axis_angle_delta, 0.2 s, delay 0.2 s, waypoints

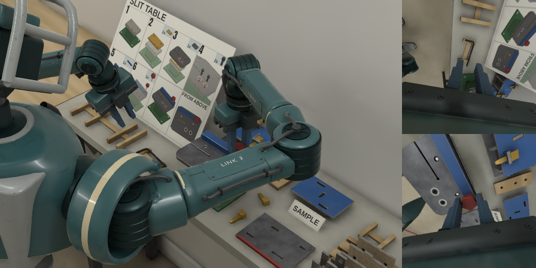R 518 -184 137, 0 0 -100, 89 -45 0, 28. L 452 90 153, 31 -10 -94, 89 -31 33, 22. Base. Camera -498 -694 1070, 67 40 -62, 52 -86 0

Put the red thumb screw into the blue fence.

right position: -0.1 0.0 -0.2; rotation: -0.04 -0.02 1.00 11.6; gripper: 3.9
left position: -0.1 -0.1 0.0; rotation: 0.31 0.91 0.28 0.3
base: 0.0 0.0 0.0
